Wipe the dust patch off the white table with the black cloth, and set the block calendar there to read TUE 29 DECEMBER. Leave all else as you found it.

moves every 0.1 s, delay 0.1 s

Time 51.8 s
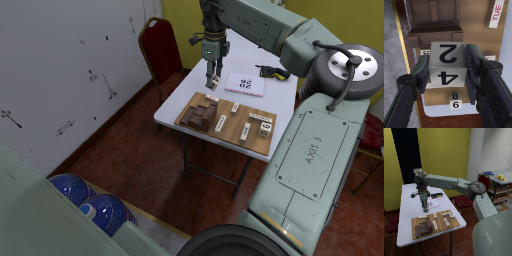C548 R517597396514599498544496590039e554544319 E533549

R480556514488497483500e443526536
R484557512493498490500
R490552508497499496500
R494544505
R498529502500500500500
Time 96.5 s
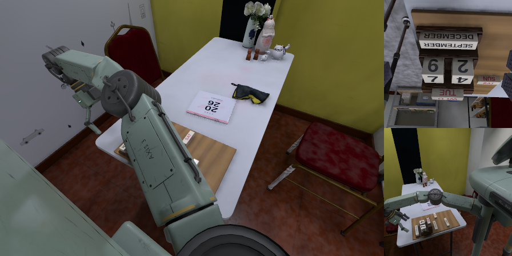C548 R429620365547584472548502588120e470560325 E533549

hold
hold
hold
hold
hold
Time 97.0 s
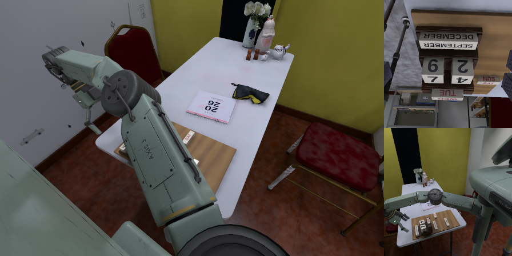C548 R429620365547584472548502588120e470560325 E533549

done
